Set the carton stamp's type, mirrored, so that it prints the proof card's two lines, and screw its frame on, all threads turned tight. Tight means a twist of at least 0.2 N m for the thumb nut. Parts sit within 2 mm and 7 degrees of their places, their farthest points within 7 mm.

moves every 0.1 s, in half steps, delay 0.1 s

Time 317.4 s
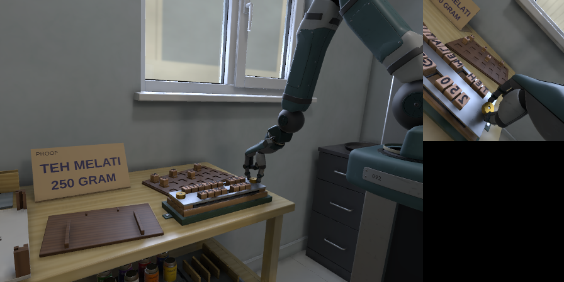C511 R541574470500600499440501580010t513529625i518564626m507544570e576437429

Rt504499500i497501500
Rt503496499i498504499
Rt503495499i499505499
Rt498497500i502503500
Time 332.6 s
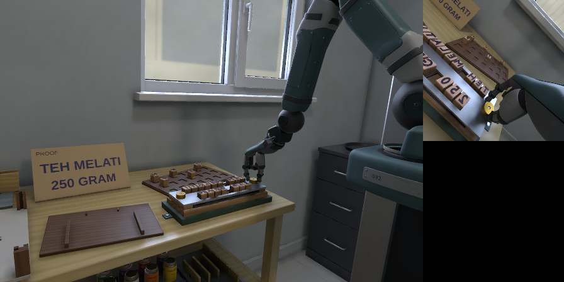C511 R540575470500600499440501580005t505532625i526561626m507544570e576437429

Rt513509497i493490496
Ri494489496
Rt510512497
Rt505500500i497500500
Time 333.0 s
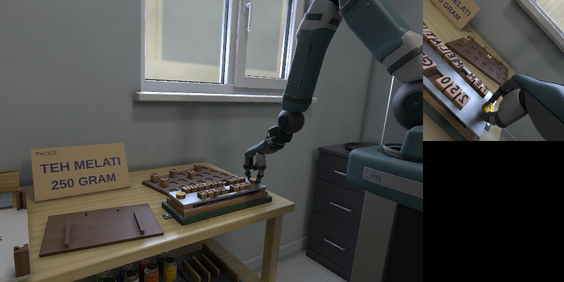C511 R541575470500600499440501580011t513529625i517564626m507544570e576437429

Rt503497499i499503500
Rt502495499i499505500
Rt499496500i502503500
Rt492498500i508501500
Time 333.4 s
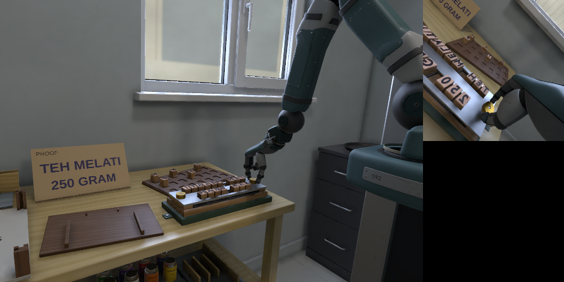C511 R541575470500600499440501580016t517525624i515568626m507544570e576437429

Rt485503500i514497500
Rt484507500i515493500
Rt490509500i509492500
Rt499510500i501491499
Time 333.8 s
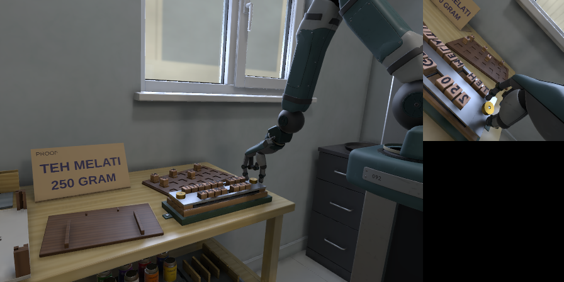C511 R541575470500600499440501580010t500529625i531563626m507544570e576437429

Rt507512499i495489497
Rt509512498i493488496
Rt509507499i494491497
R500500500t510506499
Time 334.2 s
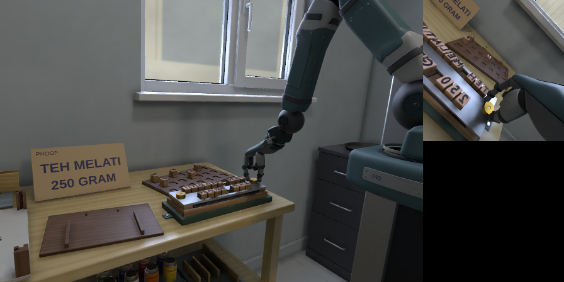C511 R541575470500600499440501580002t502535624i529559625m507544570e576437429

Rt511506499i494492497
Rt511507498i493492496
Rt512508497i493492496
Rt512509497i493491496
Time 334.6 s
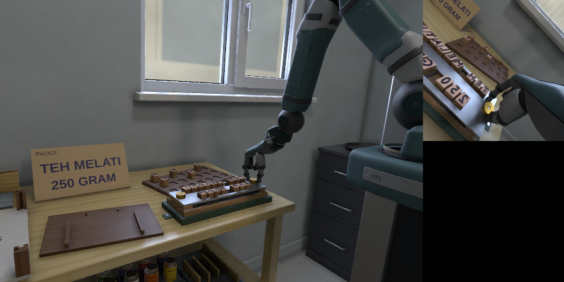C511 R540575470500600499440501580008t507531625i523563625m507544570e576437429

Rt511510497i494490497
Rt510511497
Rt508512497i498488497
Rt504498500i498501500
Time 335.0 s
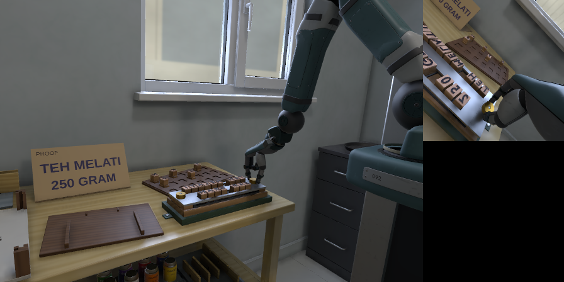C511 R541575470500600499440501580011t514529625i516565626m507544570e576438429

Rt503495500i499504500
Rt501495500i499505500
Rt495497500i505503500
Rt487501500i511499500
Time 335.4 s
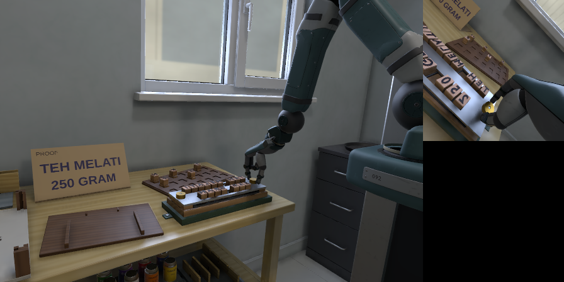C511 R540575470500600499440501580017t517524625i515569626m507544570e576437429

Rt483506500i515494500
Rt487508500i512492500
Rt495509499i505491499
Rt504511499i497489498
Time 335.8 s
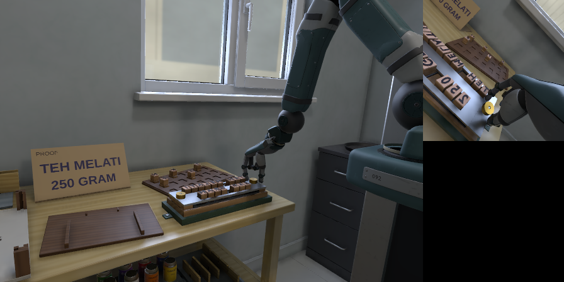C511 R541575470500600499440501580007t500531625i531561626m507544570e576437429

Rt509513499i494488497
Rt510507499i494491497
Rt510506499
Rt510506499i494492497
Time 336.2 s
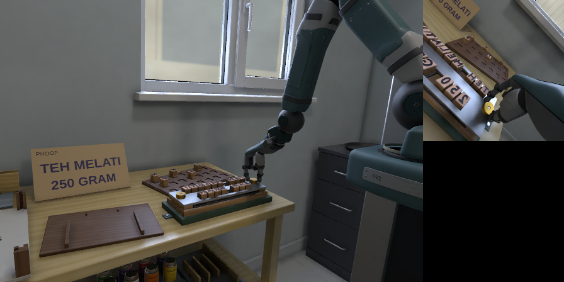C511 R540575470500600499440501580002t503534625i529559626m507544570e576437429

Rt511507498i494492496
Rt512507498i493492497
Rt512508497i492491496
Rt512509497i493490496
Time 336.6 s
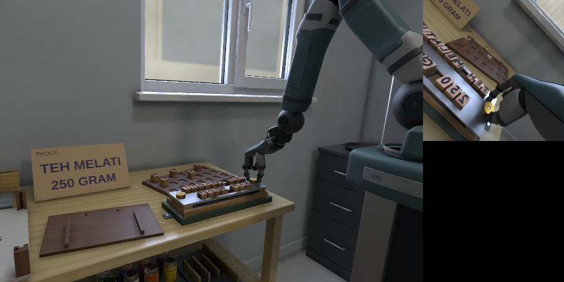C511 R540575470500600499440501580008t507531625i524563626m507544570e576437429

Rt511511497i494489497
Rt510512497
Rt507499500i498501500
Rt506496500i499503500
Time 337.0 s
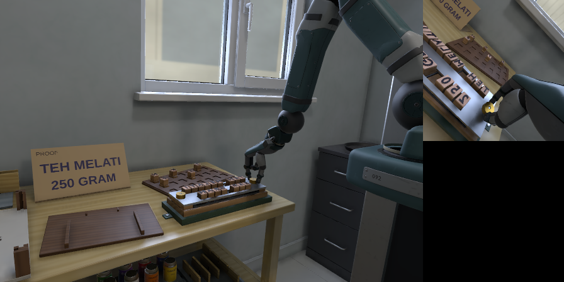C511 R540575470500600500440501580011t513528625i515565626m507544570e576438429

Rt505495500i499505500
Rt499497500i503503500
Rt490500500i509500500
Rt484504500i514496500
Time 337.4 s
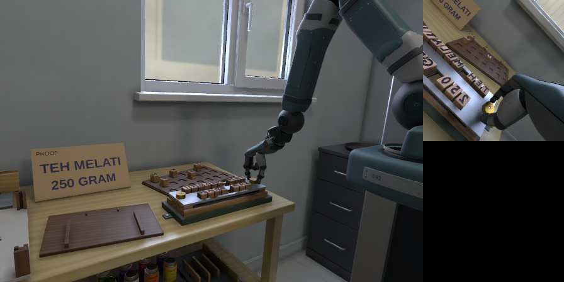C511 R540575470500600499440501580018t516524625i516569626m507544570e576437429

Rt484507500i514493500
Rt492508500i508492499
Rt501510499i500490498
Rt508513499i494488497
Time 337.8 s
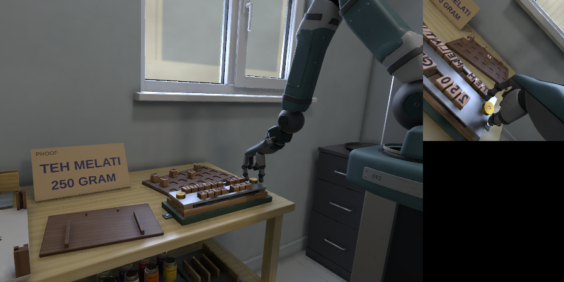C511 R541575470500600499440501580007t499531625i531561626m507544570e576437429

Rt509512499i493489497
Rt510506499i495492497
Ri495492497
Rt511506498i494492496
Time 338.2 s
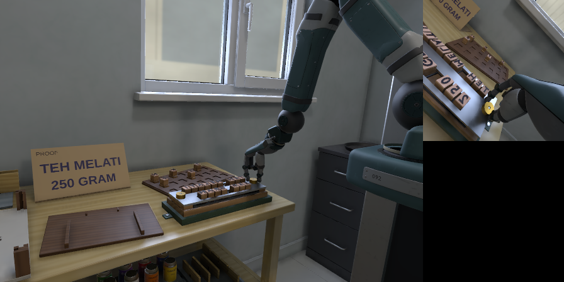C511 R540575470500600499440501580002t503534624i528560626m507544570e576437429

Rt512506498i493492496
Rt514507498i493492497
Rt514508498i493491497
R503500501t515509498i494491497
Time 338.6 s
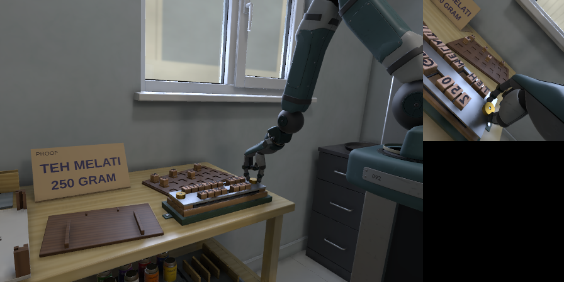C511 R540575470500600499440501580007t505532624i523562626m507544570e576438429

Ri495490497
Rt514511497
Rt510506498i499493498
Rt510498500i499501499
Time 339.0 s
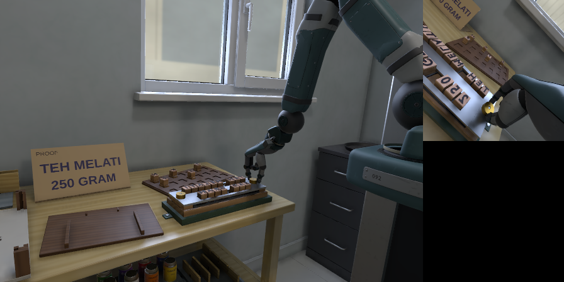C511 R540575470500600500440501580009t508530624i516564626m507544570e576438429

Rt510494501i499505500
Ri499505500
Rt502497500
Rt499498500
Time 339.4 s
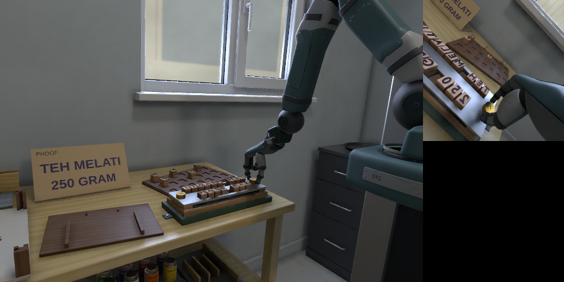C511 R540575470500600499440501580017t518525625i515569626m507544570e576438429

hold
Rt500501500
Rt499500500m500500502
Rt498500500m499499504
hold
Ri501500500
R499500498m500500501
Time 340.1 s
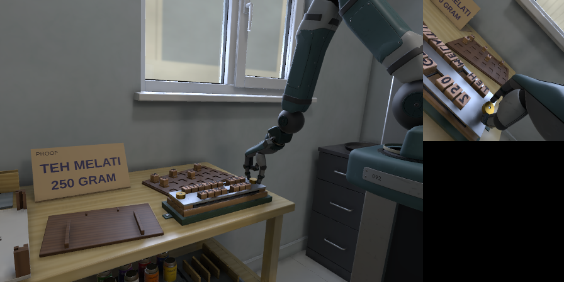C511 R540575470500600499440501580018t515524625i515570626m506543574e576438429

R499500498503498501500
hold
R500500500500500500500
hold
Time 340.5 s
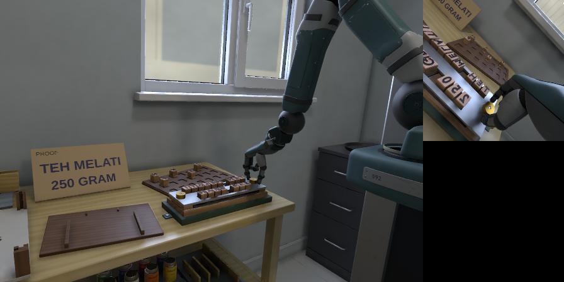C511 R540575470500600501439500580018t515524625i516570626m506543574e576438429

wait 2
Rt500505500i500494500
hold
Rt500505500i500494500
Rt500502500i500499500
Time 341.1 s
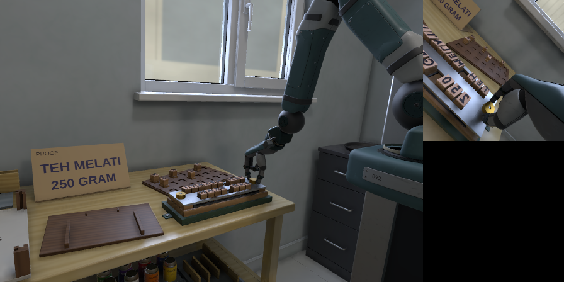C511 R540575470500600500440500580013t515527625i516566626m506543574e576438429

Rt500506498i500493498m500500499
Rt501512497i501487496m500500497
Rt501516495i502483494
Rm500500497
Ri503484495m500500497
Rm500500497
R500498500m500500497
hold
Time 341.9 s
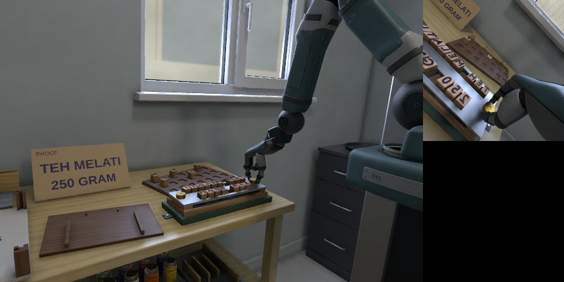C511 R540575470500600500440500580010t515529624i516564625m506544569e576438429

Rm500500497
hold
Rm500500497
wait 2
Rt502516496m500501498
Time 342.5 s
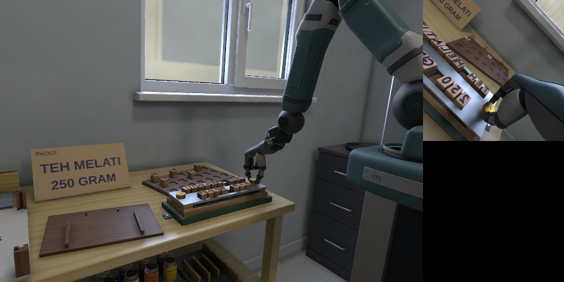C511 R540575470500600500440500580010t515529624i516564625m506544564e576438429

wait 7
R499498498
hold
hold
Rt502515496i502485496m500500501
Rt500501499i500499499m500500502
Rt500495500i501505500m500500503
Rt496496500i504504500
Rt490500500i510500500m500500502
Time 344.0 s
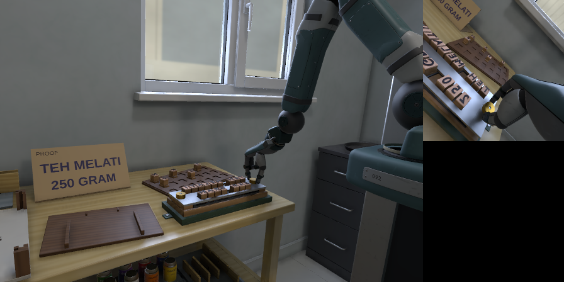C511 R540575470500600500440500580013t515527624i516566625m506545565e576438429

Rt485505500i513495500m500500502
Rt486508500i512493500
Rt494509500i505492499m500500502
Rt505512500i498488498
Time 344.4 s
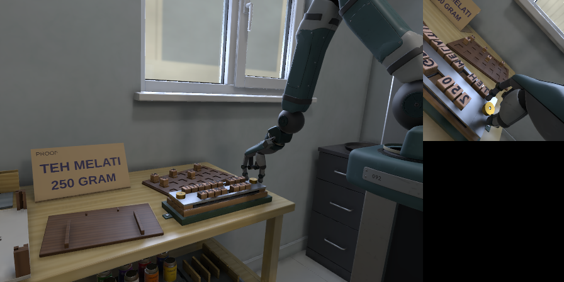C511 R540575470500600500440500580010t500529625i529564626m506545567e576437429

Rt513515498i493485496
Rt515510499
Rt515509499i493488496m500500501
Rt515509498i493488495
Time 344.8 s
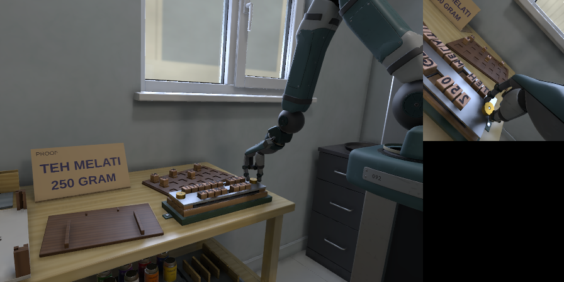C511 R540575470500600500440500580001t501536624i529558626m506545568e576437429

Rt515511497
Rt515512496i493488494
Rt515514496i493487494
Rt516514495
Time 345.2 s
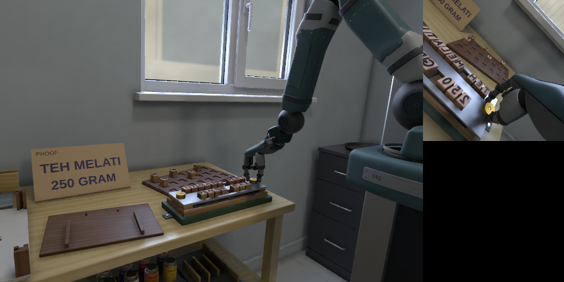C511 R540575470500600500440500580005t504532624i524561626m506545569e576437429

Rt516515495i495485494
Rt516516495
Rt511499501i495502500
Rt510497501i497504500
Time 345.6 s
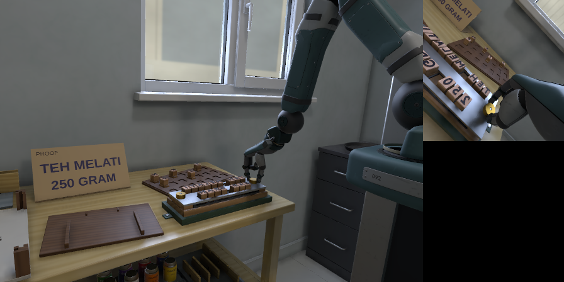C511 R540575469500600500439500579009t506530624i517563625m506545569e575438429

Rt510495501i498506500
Rt501497500i501503500
Rt493499500i508501500
Rt486503500i513496500
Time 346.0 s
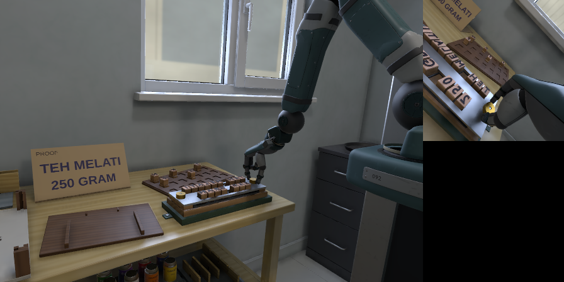C511 R540575470500600500440500580016t516525625i515569626m507545569e576437429

Rt485507500i515493500
Rt490509499i509492499
Rt500511499i501490498
Rt509515498i494486496
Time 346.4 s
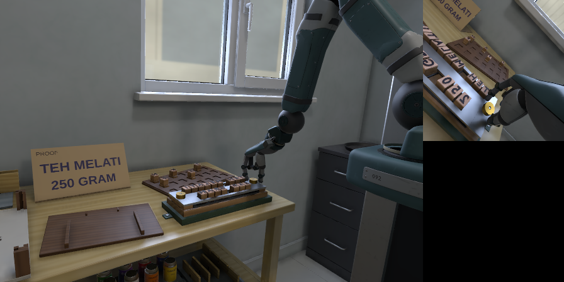C511 R540575470500600500440500580008t500530625i530562626m506545569e576437429

Rt513515498i492484495
Rt514509499i493488496
Rt515509499
Rt515510498
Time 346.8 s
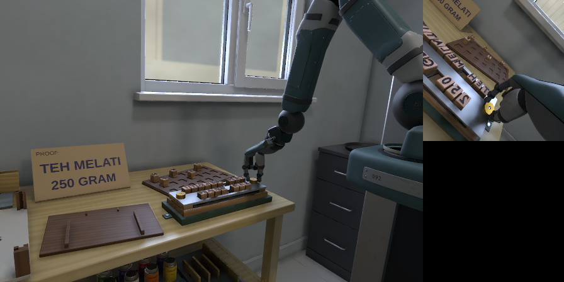C511 R540575470500600500440500580001t501535624i528559625m506545569e576437429

Rt516511497i494488495
Rt517512496i493488494
Ri492487494
Rt518513496
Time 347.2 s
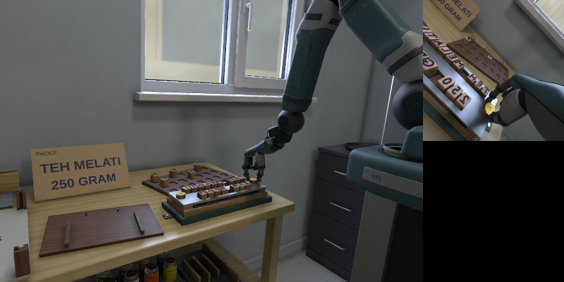C511 R540575470500600500439500580005t502533623i522561625m506545569e576437429

Rt518514496i496485495
Ri498485495
Rt512513497i499487496
Rt511504499i499496498
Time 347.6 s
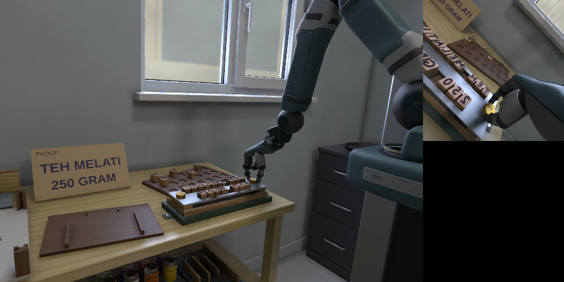C511 R540574469500600500439500579009t506530624i517564626m506545569e575437429

Rt511495501i498505500
Rt510495501i498505500
hold
Rt500498500i500502500
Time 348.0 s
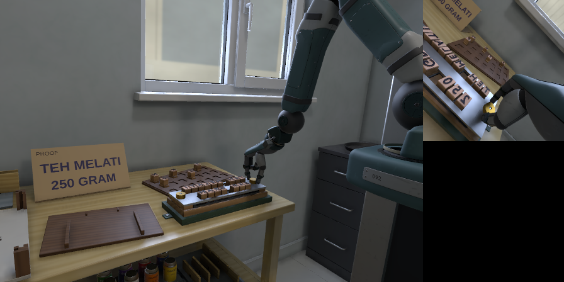C511 R540575469500600500440500580016t516525625i515568626m506545569e576437429

Rt499499500i501501500
Rt500501500i500499500
Rt499500500i499500500m500500502
Ri500501500m500499504
Ri500501500
Rm500499503
hold
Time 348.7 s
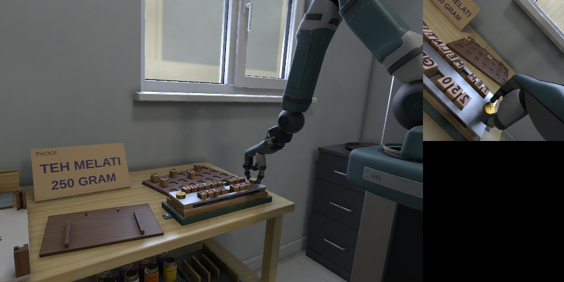C511 R540575470500600500440500580017t515525625i515570626m507543573e576437429

hold
R500502500
hold
hold
hold
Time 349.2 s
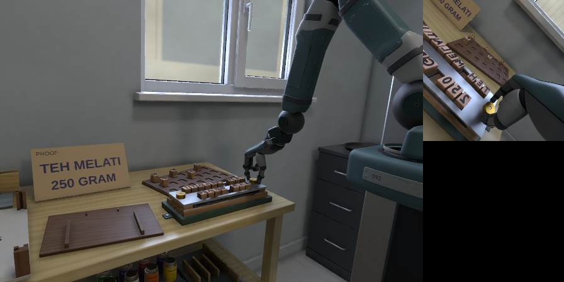C511 R540575470500600500440500580017t515525625i515570626m507543574e576438429

Rt500506500i500493500
hold
Ri500493500
Rt500502499i500496499
Rt501508498i502490497m500501499
R500500500t501514496i502485495m500500497
Rt502517495i503483494
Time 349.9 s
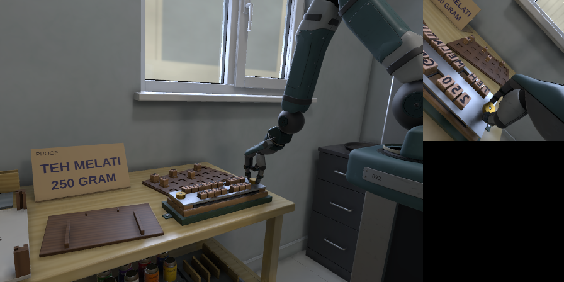C511 R540575470500600500440500580011t515528624i515564626m507544573e575438429

Rm500500497
Rt501517495i503483495m500500497
Rm500500497
Rm500500497
hold
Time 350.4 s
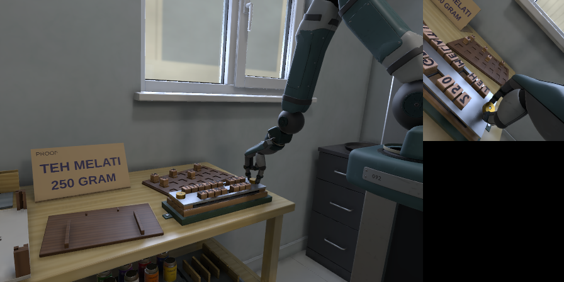C511 R540575470500600500440500580010t515529624i515564626m507543568e576438429

Rm500500497
hold
Rm500500497
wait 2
Rm500501499
